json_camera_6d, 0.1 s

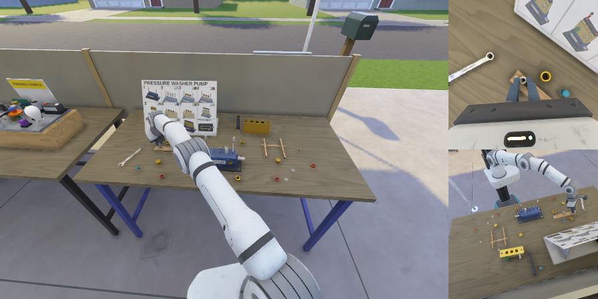R -371 -39 1015, -28 45 85, 76 -44 48, 14. Base. Camera 703, 0 -74 -67
{"arm": {"position": [-0.371, -0.039, 1.015], "rotation": [-0.589, -0.776, 0.224, 0.759, -0.438, 0.482], "gripper": 0.014}, "base": [0.000, 0.000, 0.000]}

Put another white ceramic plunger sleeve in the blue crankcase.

{"arm": {"position": [-0.371, -0.043, 1.012], "rotation": [-0.590, -0.776, 0.225, 0.759, -0.437, 0.482], "gripper": 0.000}, "base": [0.000, 0.000, 0.000]}
